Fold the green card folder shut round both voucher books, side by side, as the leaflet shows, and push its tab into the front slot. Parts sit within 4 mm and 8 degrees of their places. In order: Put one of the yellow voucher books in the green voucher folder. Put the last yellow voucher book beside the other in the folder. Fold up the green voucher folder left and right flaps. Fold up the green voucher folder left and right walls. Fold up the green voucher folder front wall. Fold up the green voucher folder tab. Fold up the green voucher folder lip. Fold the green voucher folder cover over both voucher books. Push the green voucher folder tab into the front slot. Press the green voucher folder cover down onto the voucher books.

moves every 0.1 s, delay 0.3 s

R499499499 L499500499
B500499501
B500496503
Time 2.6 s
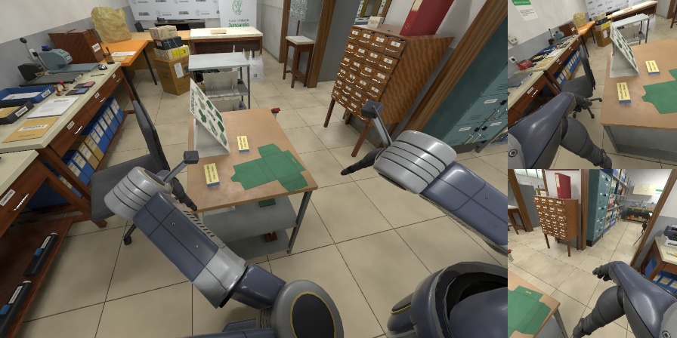C544 R573581338486584552592492538096t515488623i521606624m504606625r487607622l472604602e620572276 L450604332523594524567503426096t515512623i521394624m504394625r487393622l472396602e515580258

B499491507
B499486511
B499482514
L501499499 B498478516
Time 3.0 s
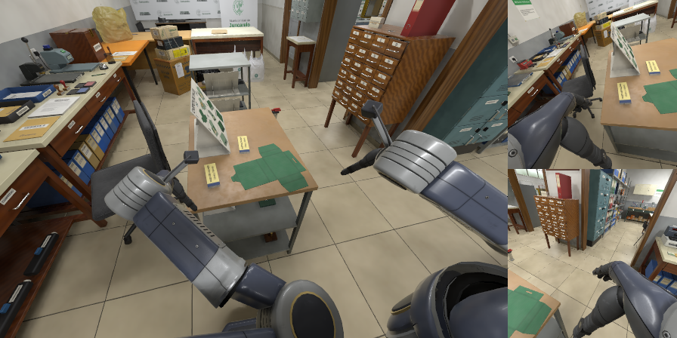C544 R573581339486584552592492538096t515488623i521606624m504606625r487607622l472604602e620572275 L450605332523594524567503426096t515512623i521394624m504394625r487393622l472396602e515580258

B498474520
B498470523
B498466526
B498463529
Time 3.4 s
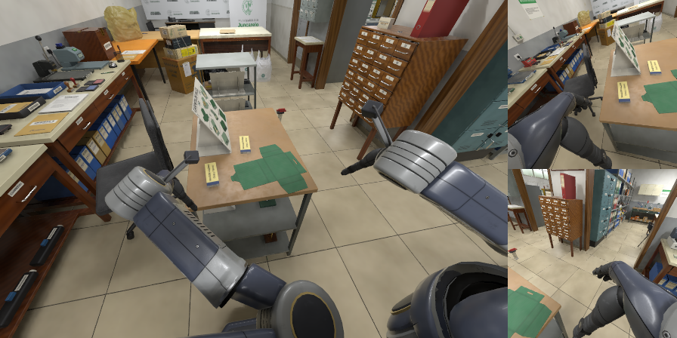C544 R573581339486584552592492538096t515488623i521606624m504606625r487607622l472604602e620572276 L450604332523594524567503426096t515512623i521394624m504394625r487393622l472396602e515580258

B498459532
B497455534
B497452537
B497450539
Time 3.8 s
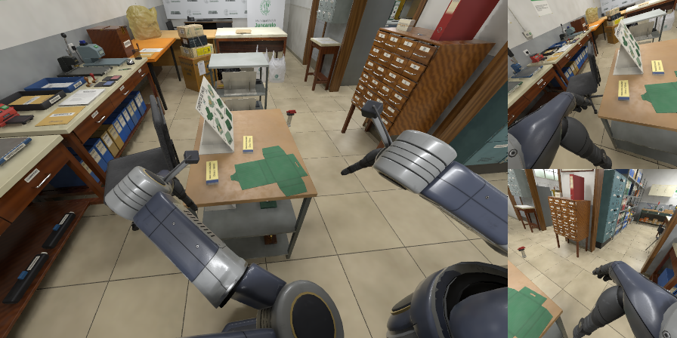C544 R573581339486584552592492538096t515488623i521606624m504606625r487607622l472604602e620572276 L450604332523594524567503426096t515512623i521394624m504394625r487393622l472396602e515580258

B498447541
B498444543
B497442544
B497441546
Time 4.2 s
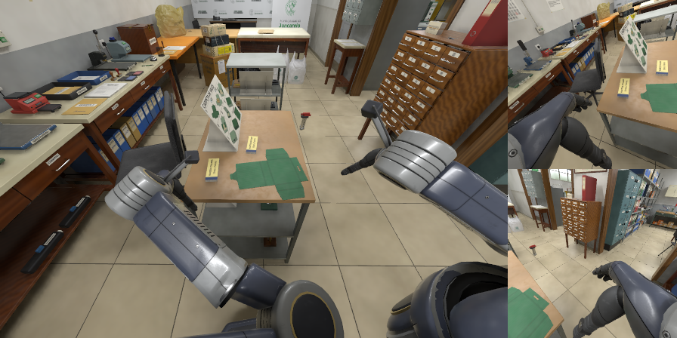C544 R573581339486584552592492538096t515488623i521606624m504606625r487607622l472604602e618572274 L450604333523594524567503426096t515512623i521394624m504394625r487393622l472396602e513580258

B497439547
B497437548
B497436549
B498435550
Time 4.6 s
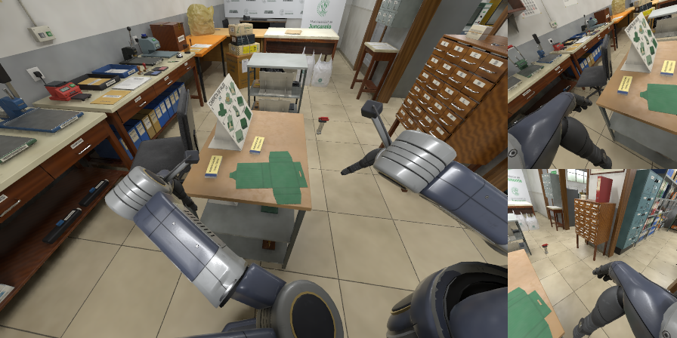C544 R573581339486584552592492538096t515488623i521606624m504606625r487607622l472604602e617572274 L450604333523594524567503426096t515512623i521394624m504394625r487393622l472396602e512580258

B498435551
B497435551
B497435550
B497435550
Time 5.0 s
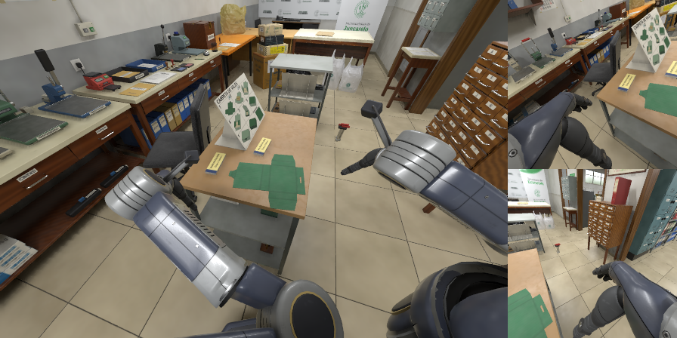C544 R573581339486584552592492538096t515488623i521606624m504606625r487607622l472604602e620572276 L450604333523594524567503426096t515512623i521394624m504394625r487393622l472396602e515580258

B497436549
B497437548
B498438548
B498440547
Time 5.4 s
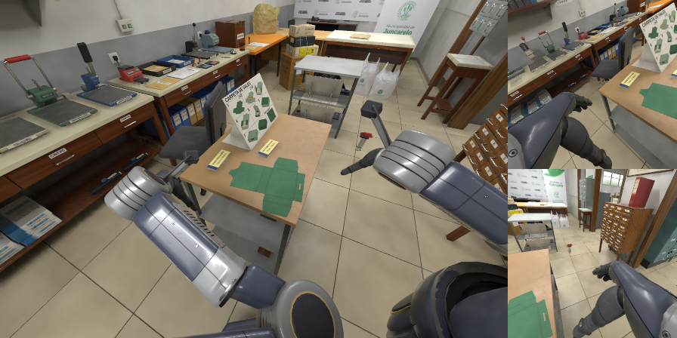C544 R573581339486584552592492538096t515488623i521606624m504606625r487607622l472604602e620572277 L450604333523594524567503426096t515512623i521394624m504394625r487393622l472396602e515580258

B497442545
B497444543
B497446541
B498449539
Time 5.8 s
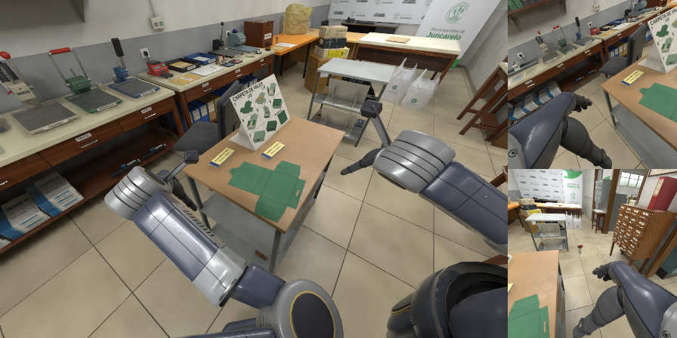C544 R573581339486584552592492538096t515488623i521606624m504606625r487607622l472604602e619572276 L450604332523594524567503426096t515512623i521394624m504394625r487393622l472396602e515580258

B498452537
B497455535
B497458533
B498461530
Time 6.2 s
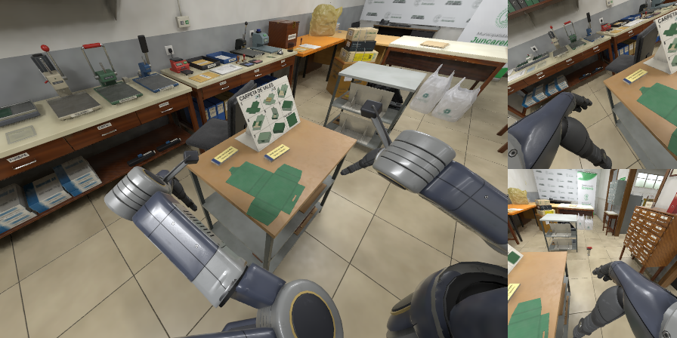C544 R572581339486584552592492538096t515488623i521606624m504606625r487607622l472604602e619572277 L450604332523594524567503426096t515512623i521394624m504394625r487393622l472396602e514580258

B498465527
B498469524
B498473521
B498477517
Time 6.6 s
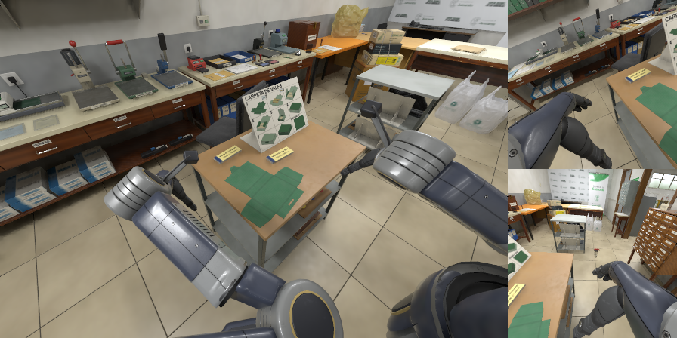C544 R572581339486584552592492538096t515488623i521606624m504606625r487607622l472604602e618572275 L450604332523594524567503426096t515512623i521394624m504394625r487393622l472396602e513580258

B499482514
B499486511
B499490508
B499494504
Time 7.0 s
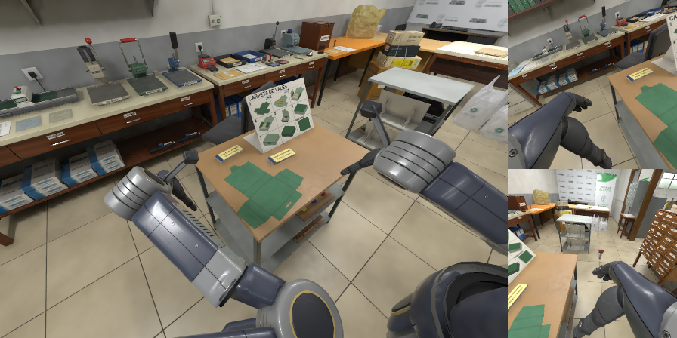C544 R572581339486584552592492538096t515488623i521606624m504606625r487607622l472604602e619572276 L449604332523594524567503426096t515512623i521394624m504394625r487393622l472396602e514580258

B500497502
B500496504
B501490510
B501483516
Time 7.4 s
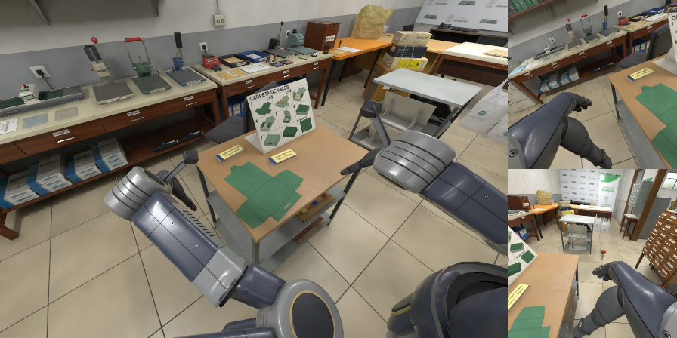C544 R572581339486584552592492538096t515488623i521606624m504606625r487607622l472604602e619572276 L450604332523594524567503426096t515512623i521394624m504394625r487393622l472396602e515580258

B501477522
B501472527
B502466532
B502461536
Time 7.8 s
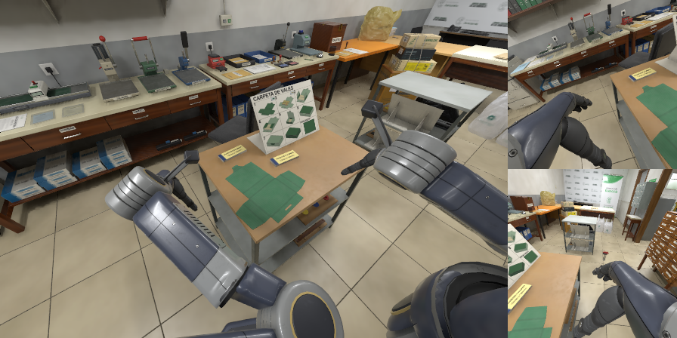C544 R573581339486584552592492538096t515488623i521606624m504606625r487607622l472604602e621572276 L450604332523594524567503425096t515512623i521394624m504394625r487393622l472396602e516580258

B503457541
B503453545
B504449549
B504445552
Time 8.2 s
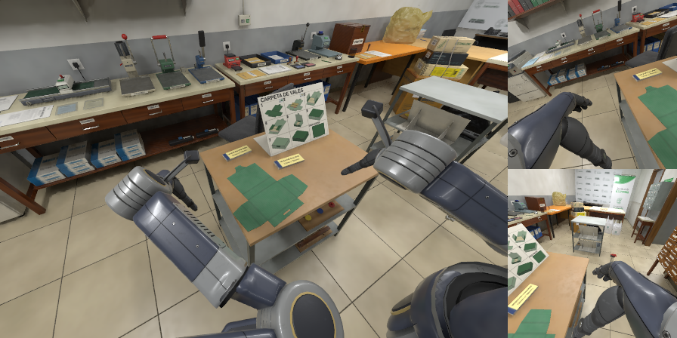C544 R573581339486584552592492538096t515488623i521606624m504606625r487607622l472604602e620572276 L450604333523594524567503426096t515512623i521394624m504394625r487393622l472396602e515580258

B504442555
B505440557
B505439558
B505438559
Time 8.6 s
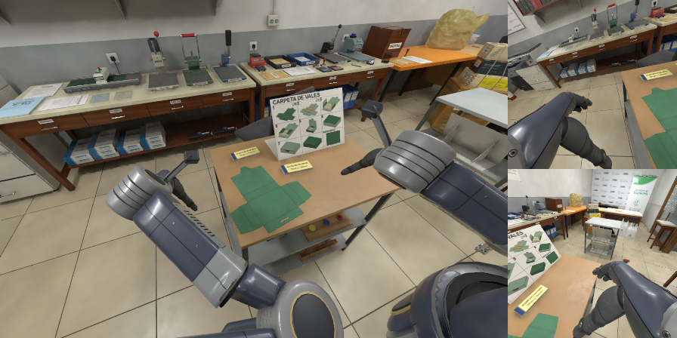C544 R573581339486584552592492538096t515488623i521606624m504606625r487607622l472604602e620572276 L450604333523594524567503426096t515512623i521394624m504394625r487393622l472396602e515580258

B505437560
B505438560
B505439559
B505440557
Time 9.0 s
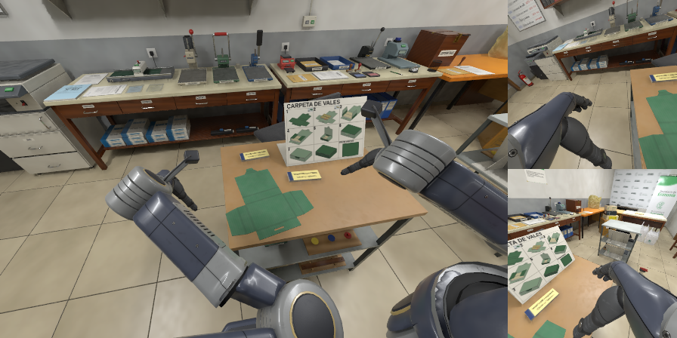C544 R573581339486584552592492538096t515488623i521606624m504606625r487607622l472604602e620572277 L450604333523594524567503426096t515512623i521394624m504394625r487393622l472396602e515580258

B505441555
B504444553
B504447551
B504451547
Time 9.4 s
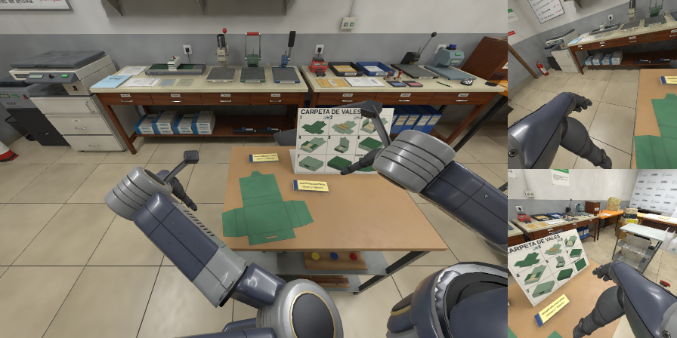C544 R573581339486584552592492538096t515488623i521606624m504606625r487607622l472604602e620572277 L450604333523594524567503426096t515512623i521394624m504394625r487393622l472396602e515580258

B503455543
B502459539
B502464534
B502470529
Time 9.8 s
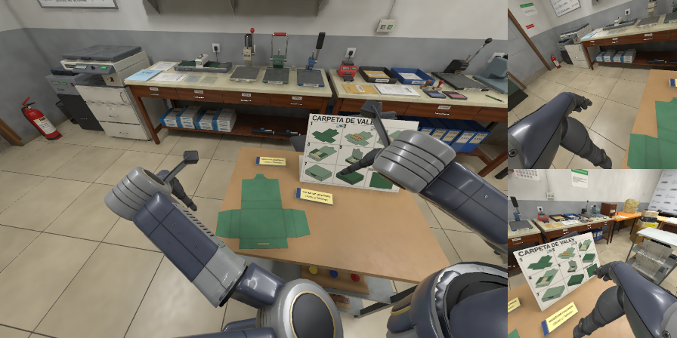C544 R572581339486584552592492538096t515488623i521606624m504606625r487607622l472604602e619572276 L450604332523594524567503426096t515512623i521394624m504394625r487393622l472396602e514580258

B501475524
B501480519
B501487513
B500493507
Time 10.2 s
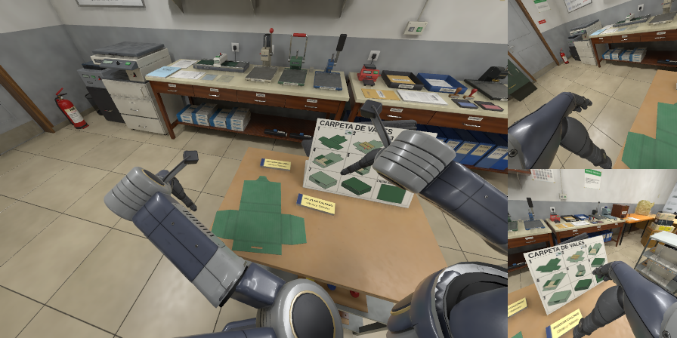C544 R572581338486584552592492538096t515488623i521606624m504606625r487607622l472604602e618572275 L449604332523594524567503426096t515512623i521394624m504394625r487393622l472396602e514580258

hold
hold
R499499498
hold
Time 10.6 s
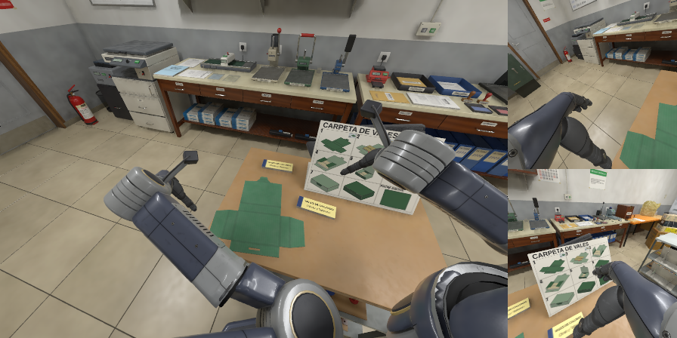C544 R572581338486584552592492538096t515488623i521606624m504606625r487607622l472604602e619572276 L450604332523594524567503426096t515512623i521394624m504394625r487393622l472396602e515580258

hold
R500501499 L500501499
R499507499e500508500 L499508498e500508500
R498515498e500517501 L498516498e500517501
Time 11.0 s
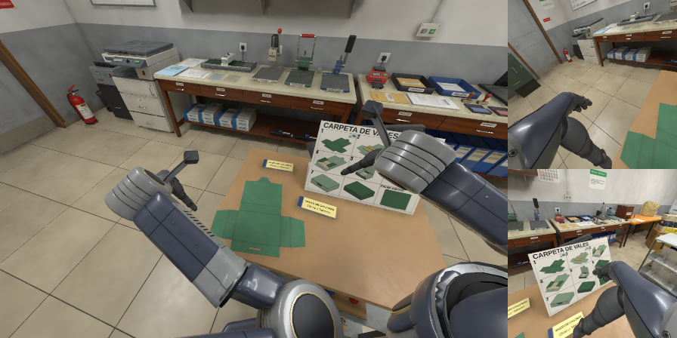C544 R573581338486584552592492538096t515488623i521606624m504606625r487607622l472604602e620572276 L450604332523594524567503426096t515512623i521394624m504394625r487393622l472396602e515580258

R498521499e500523500 L499522499e500523501
R499523499e500524499 L499524500e500523500
R500523499e500523499 L499523499e500522499
R499517499e500519500 L499517498e500519501
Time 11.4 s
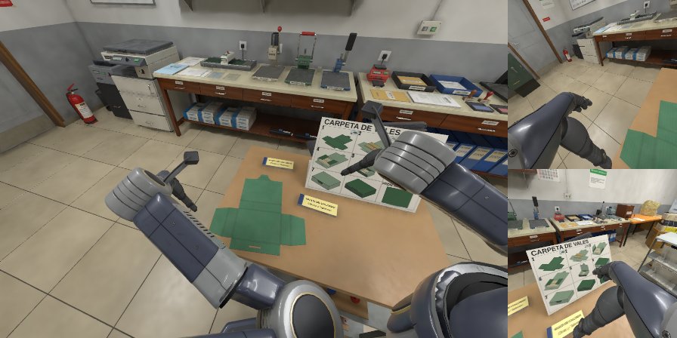C544 R573581338486584552592492538096t515488623i521606624m504606625r487607622l472604602e620572276 L450605332523594524567503426096t515512623i521394624m504394625r487393622l472396602e515580258

R499508499e500511501 L499509499e500512501
L499502499
R499500498
R499500498
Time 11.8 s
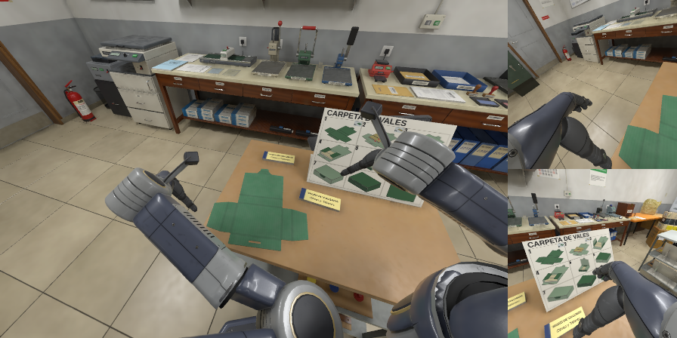C544 R573581339486584552592492538096t515488623i521606624m504606625r487607622l472604602e620572276 L450605332523594524567503426096t515512623i521394624m504394625r487393622l472396602e515580258

hold
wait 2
L498499500500500501500
L497496502501500502500
L496493504502500503500e497509502
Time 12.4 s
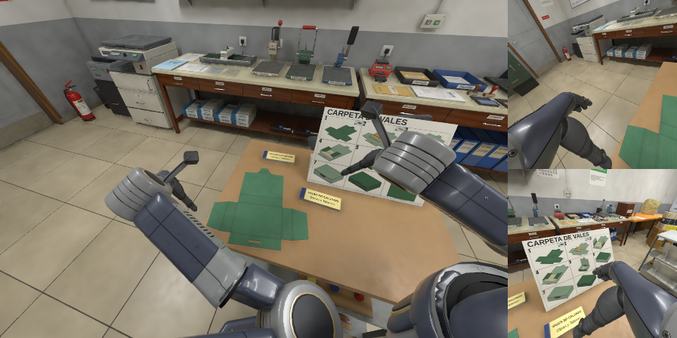C544 R573581338486584552592492538096t515488623i521606624m504606625r487607622l472604602e620573276 L450605332523594524567503426096t515512623i521394624m504394625r487393622l472396602e515580258

L495492505502499505500e494516502
L494490506502499506500e494516502
L494487508503500507500e492517504
L495485510504500509500e490520503
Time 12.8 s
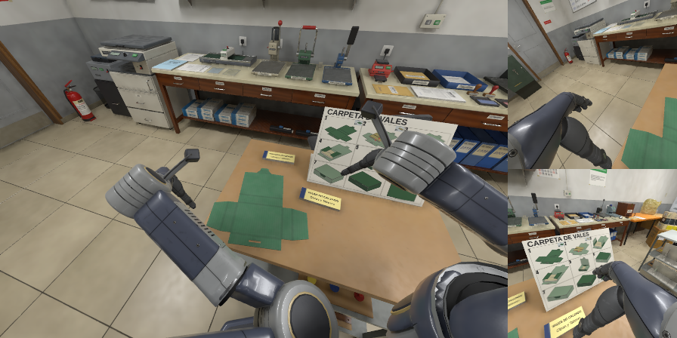C544 R573581338486584552592492538096t515488623i521606624m504606625r487607622l472604602e620573276 L448602334518595526567508426096t515512623i521394624m504394625r487393622l472396602e514584259

L496484510504500510500e488523502
L497483510504500511500e486525503
L500484511504501513500e483527502
L503484511504501514500e480529501
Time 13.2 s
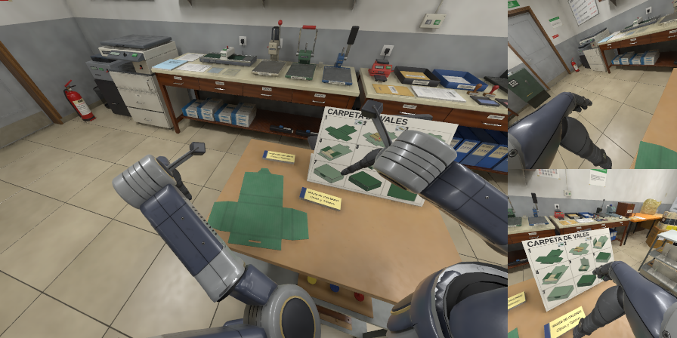C544 R573581338486584552592492538096t515488623i521606624m504606625r487607622l472604602e620573276 L446596339505595531565520427096t515512623i521394624m504394625r487393622l472396602e509592260

L506485510504502515500e477529500
L511489510503503516500e475530498
L515492509503503517500e472530497
L518496508503504518500e470529497
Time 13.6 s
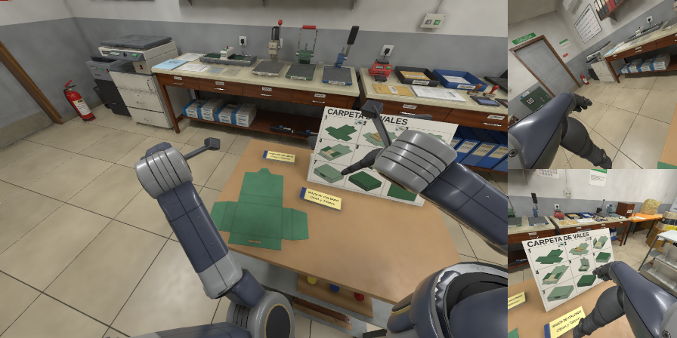C544 R573581338486584552592492538096t515488623i521606624m504606625r487607622l472604602e620573276 L447588344485592536557538427096t515512623i521394624m504394625r487393622l472396602e501604261

L520500507502505517500e469527497
L521502507501507516500e468522500
L521504507499508514500e469517503
L520507507497509513500e471513506
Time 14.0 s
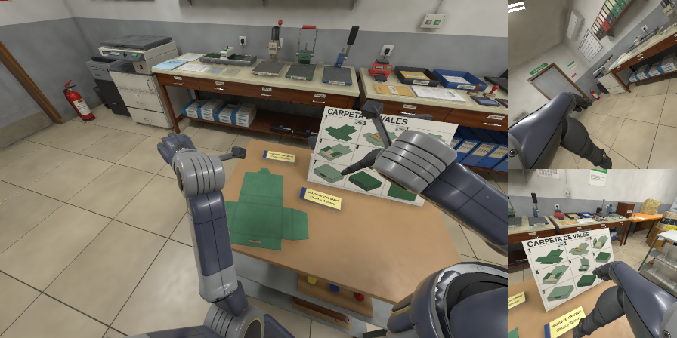C544 R573581338486584552592492538096t515488623i521606624m504606625r487607622l472604602e620572276 L454586349463584540540554426096t515512623i521394624m504394625r487393622l472396602e488617259

L518511506496510513500e471512506
L517517504494510513500e471511505
L517524502492510513500e471509503
L517530499491510513500e472508500
